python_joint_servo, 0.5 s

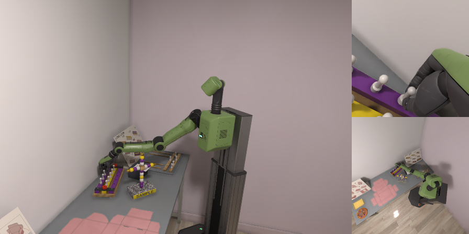R joints 44 19 46 -56 18, 685 -392 69, -2 -5 -100, 89 -46 1, 0, tips 14 38 123, 16 59 125, 7 44 63, -10 43 56. Torso joints 736. Base. Camera 879 1064 895, -44 -86 -26, -90 44 6
arm.servo_j([0.764, 0.326, 0.802, -0.977, 0.308])
arm.gripper.move(0.000)
arm.move_thumb(0.014, 0.038, 0.123)
arm.move_index(0.016, 0.059, 0.125)
arm.move_middle(0.007, 0.044, 0.063)
arm.move_ring(-0.010, 0.043, 0.056)
torso.move(0.736)
base.move(0.000, 0.000, 0.000)

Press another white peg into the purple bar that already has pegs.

arm.servo_j([0.762, 0.326, 0.792, -0.972, 0.308])
arm.gripper.move(0.005)
arm.move_thumb(0.014, 0.033, 0.123)
arm.move_index(0.016, 0.062, 0.125)
arm.move_middle(0.007, 0.044, 0.064)
